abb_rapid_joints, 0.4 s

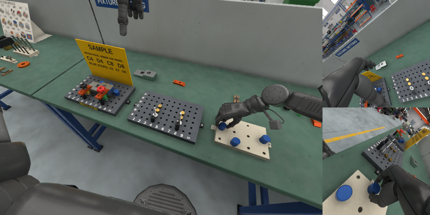R joints 89 54 -106 97 122 -51 -64, 431 -192 41, 0 0 -100, 0 100 0, 16, tips 15 24 125, 15 67 126, 6 44 74, -10 40 66, -22 39 59. L joints 120 42 -73 103 87 -104 60, 429 166 429, 0 0 -100, -100 0 0, 96, tips 15 12 123, 21 -106 124, 4 -106 125, -13 -107 122, -28 -104 102. Torso joints 337. Base. Head 12 50. Camera 74 15 544, 62 13 -77, 20 -98 0
T_ROB_R: MoveAbsJ [89.5,54.5,-106.5,97.0,121.5,-50.8,-64.0], vmax, fine, tool0;
T_ROB_R: g_MoveTo 15.8;
T_ROB_R: Set_thumb [15.1,24.4,124.7];
T_ROB_R: Set_index [14.8,66.8,126.5];
T_ROB_R: Set_middle [6.1,43.6,73.7];
T_ROB_R: Set_ring [-9.8,40.0,65.9];
T_ROB_R: Set_little [-21.7,39.4,59.3];
T_ROB_L: MoveAbsJ [120.5,41.6,-72.5,102.9,87.4,-103.6,60.2], vmax, fine, tool0;
T_ROB_L: g_MoveTo 96.0;
T_ROB_L: Set_thumb [15.1,12.0,123.1];
T_ROB_L: Set_index [21.1,-105.7,124.2];
T_ROB_L: Set_middle [4.0,-106.2,125.3];
T_ROB_L: Set_ring [-12.5,-106.9,121.5];
T_ROB_L: Set_little [-28.1,-104.4,102.2];
Set_torso [337.2];
Set_base [0.0,0.0,0.0];
Set_head [11.8,49.8];

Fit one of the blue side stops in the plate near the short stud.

T_ROB_R: MoveAbsJ [91.3,55.0,-105.7,98.2,121.5,-52.4,-62.2], vmax, fine, tool0;
T_ROB_R: g_MoveTo 0.2;
T_ROB_R: Set_thumb [16.1,42.5,119.5];
T_ROB_R: Set_index [17.8,49.4,120.4];
T_ROB_R: Set_middle [6.1,43.6,70.7];
T_ROB_R: Set_ring [-9.8,40.0,62.9];
T_ROB_R: Set_little [-20.5,39.4,56.0];
T_ROB_L: MoveAbsJ [120.5,41.6,-72.5,103.0,87.5,-103.6,60.3], vmax, fine, tool0;
Set_base [0.1,0.1,0.0];
Set_head [11.6,49.8];
